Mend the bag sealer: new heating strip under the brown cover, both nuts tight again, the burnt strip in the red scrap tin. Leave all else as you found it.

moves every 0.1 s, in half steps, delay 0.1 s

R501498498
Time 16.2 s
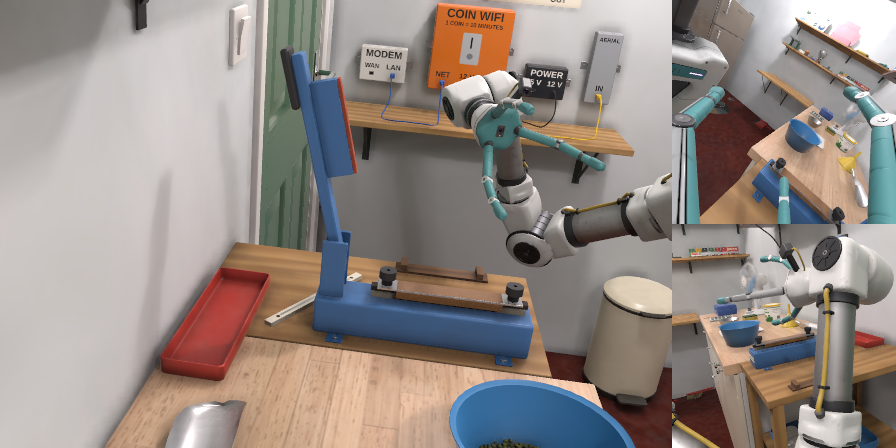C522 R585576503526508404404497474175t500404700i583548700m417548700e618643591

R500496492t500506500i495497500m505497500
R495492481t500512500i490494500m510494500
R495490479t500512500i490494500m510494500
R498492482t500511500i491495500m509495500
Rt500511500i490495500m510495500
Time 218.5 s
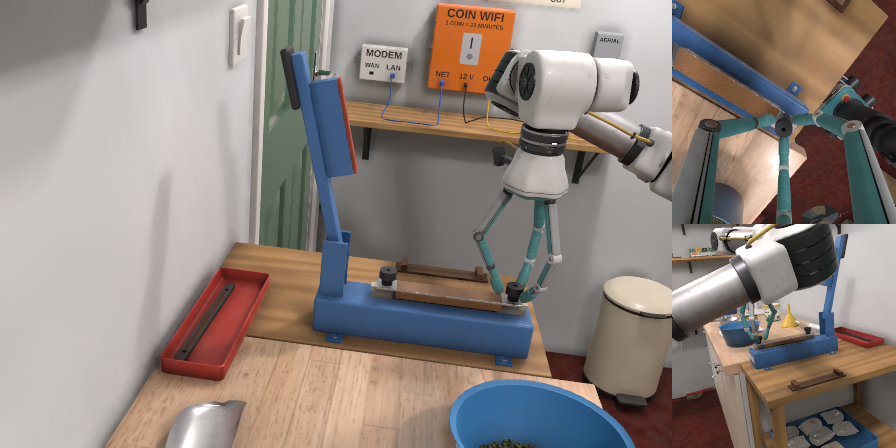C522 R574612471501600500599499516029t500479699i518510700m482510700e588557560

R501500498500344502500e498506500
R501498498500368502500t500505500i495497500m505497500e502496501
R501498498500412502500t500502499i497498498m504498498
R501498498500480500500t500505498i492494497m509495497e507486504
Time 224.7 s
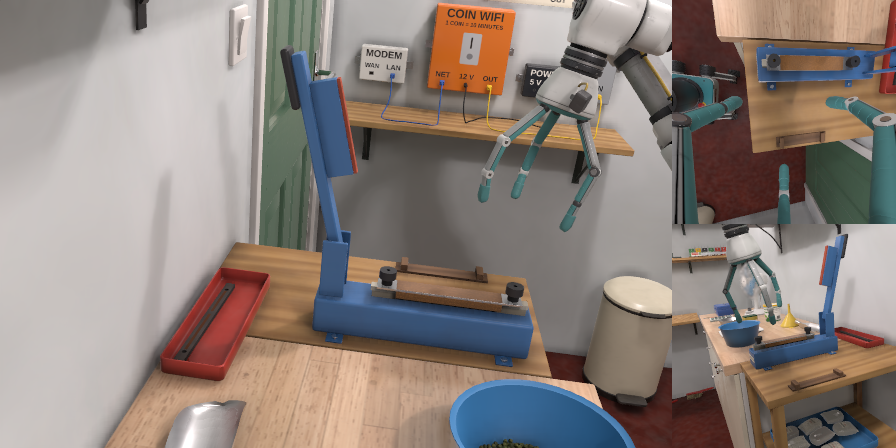C522 R579589499474596492420483557134t500426700i564537700m436537700e630526589

R511488539509468512500t500484500i514509500m486508500
R505494511i510506500m490506500
hold
Ri501500500m499501500
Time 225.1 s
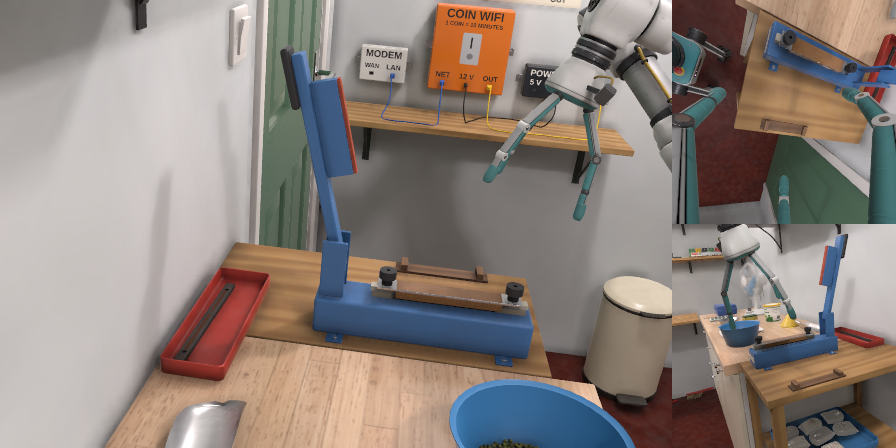C522 R581587508466594491411471535175t500405700i583548700m417548700e636532599

hold
hold
hold
hold
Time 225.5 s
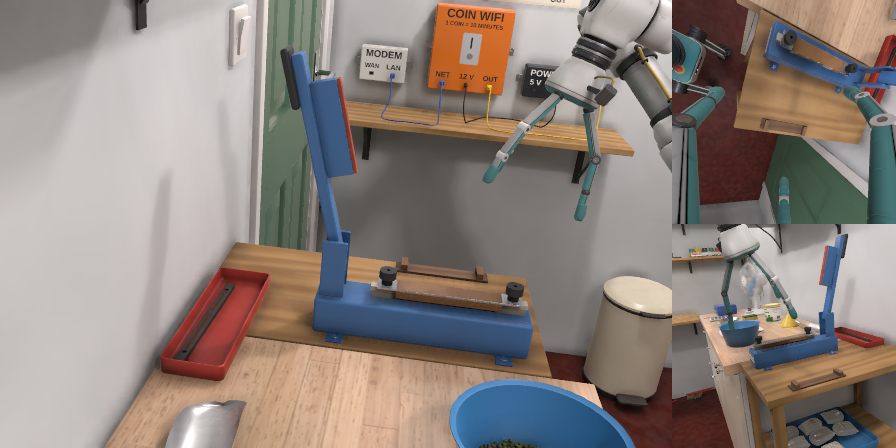C522 R581587508466594491411471534175t500404700i584548700m416548700e636532599

hold
hold
hold
hold
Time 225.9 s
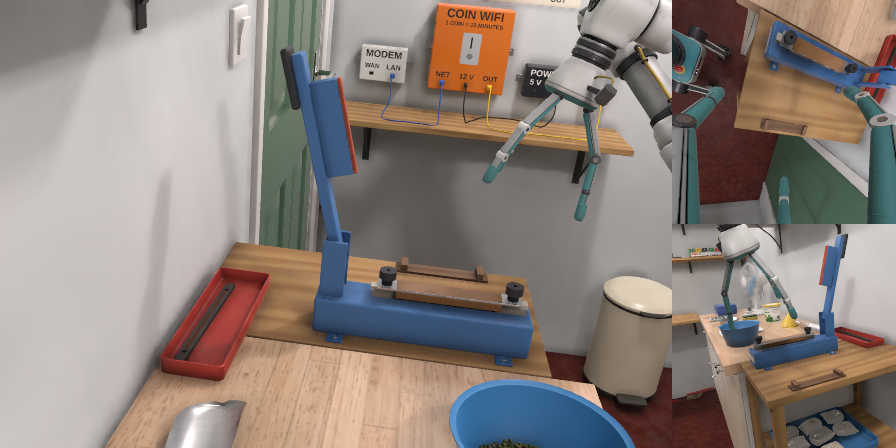C522 R581587508466594491411471535175t500404700i584548700m416548700e636532599

hold
hold
hold
hold
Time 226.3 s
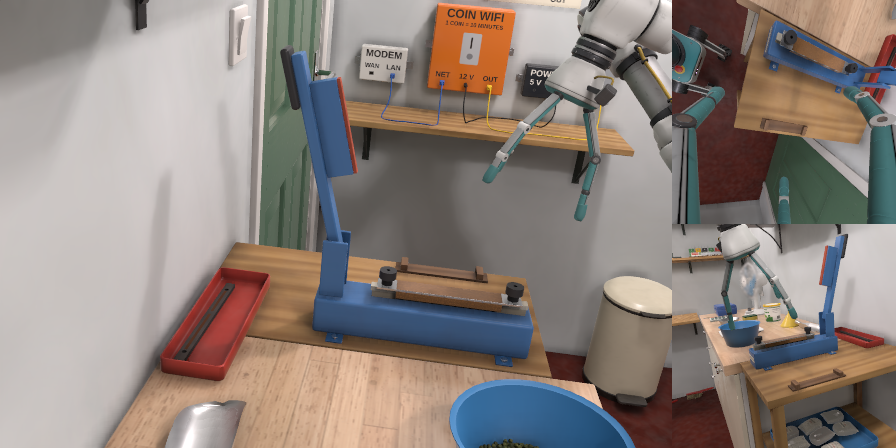C522 R581587508466594491411471535175t500404700i584548700m416548700e636532599

done
